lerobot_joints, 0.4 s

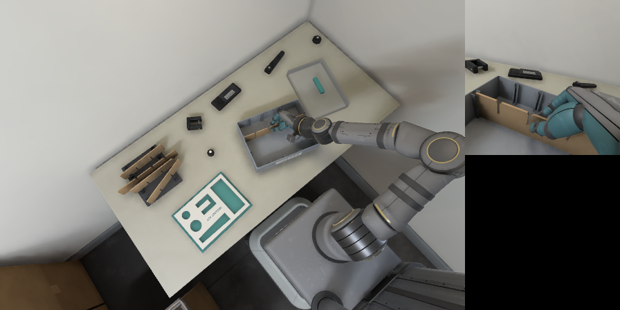R joints 91 54 62 130 20 -10 -42, 462 -102 47, 23 46 -86, 92 -39 3, 0, tips 14 33 105, 14 47 106, 5 37 54. Torso joints 536. Base. Camera 218 245 992, 26 -17 -95, -62 -78 -3
{"j1.pos": 91.1, "j2.pos": 54.2, "j3.pos": 62.1, "j4.pos": 129.6, "j5.pos": 20.3, "j6.pos": -9.6, "j7.pos": -42.0, "grip.pos": 0, "thumb_x.pos": 14.0, "thumb_y.pos": 33.3, "thumb_z.pos": 105.1, "index_x.pos": 13.7, "index_y.pos": 46.9, "index_z.pos": 105.5, "middle_x.pos": 5.3, "middle_y.pos": 36.9, "middle_z.pos": 54.1, "t1.pos": 536.1, "forward.pos": 0.0, "left.pos": 0.0, "turn_left.pos": 0.0}

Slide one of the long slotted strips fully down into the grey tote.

{"j1.pos": 90.9, "j2.pos": 53.7, "j3.pos": 62.3, "j4.pos": 129.6, "j5.pos": 20.6, "j6.pos": -9.5, "j7.pos": -41.8, "grip.pos": 5, "thumb_x.pos": 13.0, "thumb_y.pos": 27.4, "thumb_z.pos": 105.1, "index_x.pos": 12.7, "index_y.pos": 51.3, "index_z.pos": 105.5, "middle_x.pos": 5.3, "middle_y.pos": 36.9, "middle_z.pos": 58.1, "t1.pos": 536.1, "forward.pos": -0.1, "left.pos": 0.1, "turn_left.pos": 0.0}
